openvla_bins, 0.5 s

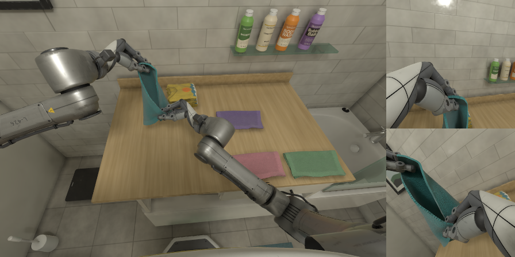R -115 -52 639, -94 17 28, 0 -84 54, 0, tips 17 41 136, 26 55 136, 7 55 137, -11 51 132. L -152 -198 544, 59 14 80, 19 93 -31, 0, tips 16 -39 136, 26 -53 135, 6 -53 136, -11 -51 132. Base. Head -5 52. Camera 1590, 2 -61 -79

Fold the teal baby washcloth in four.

159 126 121 157 154 114 1 128 128 128 128 128 128 128 128 128 128 128 128 123 138 130 119 114 97 0 128 128 128 128 128 128 128 128 128 128 128 128 128 128 128 128 128
